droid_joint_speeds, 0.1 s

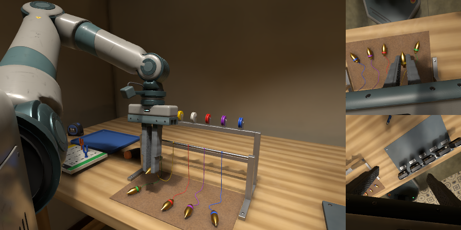R joints 128 -19 -132 17 -29 111 -147, 665 81 336, 0 0 -100, 0 -100 0, 128. L joints 11 122 -14 140 122 -66 75, 299 399 69, -10 -15 -98, -66 75 -5, 15. Torso joints 524. Camera 195 -92 332, 31 92 -24, 95 -32 -1

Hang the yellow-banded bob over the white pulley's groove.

[0.00, 0.00, 0.00, 0.01, 0.00, 0.00, 0.00, 0.00, 0.27, -0.03, 0.19, -0.15, 0.18, -0.38, -0.68, 0.94, 0.000]
